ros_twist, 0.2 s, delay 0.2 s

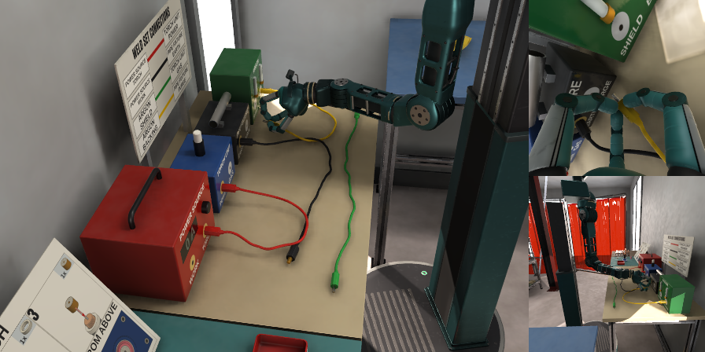R 442 -266 50, 66 -24 -71, -66 26 -70, 12, tips 0 -8 132, 16 9 138, -14 8 135. Base. Camera 543 1099 943, -5 -78 -62, -99 10 -5

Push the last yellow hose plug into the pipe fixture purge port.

twist: {linear: {x: -0.019, y: -0.029, z: -0.056}, angular: {x: 0.04, y: 0.07, z: -0.18}}
gripper: {position: 0.000}
thumb: {thumb_x: 0.000, thumb_y: 0.000, thumb_z: 0.000}
index: {index_x: 0.000, index_y: 0.000, index_z: 0.000}
middle: {middle_x: 0.000, middle_y: 0.000, middle_z: 0.000}
cmd_vel: {linear: {x: 0.000, y: 0.000}, angular: {z: 0.00}}
